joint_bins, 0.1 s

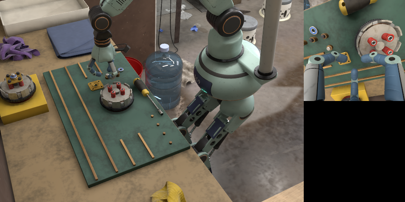R joints 7 23 101 2 47 -52, 471 -59 107, 0 1 -100, 72 69 0, 37, tips 0 -27 133, 23 13 132, -22 13 132. Torso joints 228. Base. Camera 785 989 940, -33 -67 -67, -90 44 0

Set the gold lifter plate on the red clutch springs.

134 134 119 129 131 122 66 128 128 128 128 128 128 128 128 128 128 128 128 128
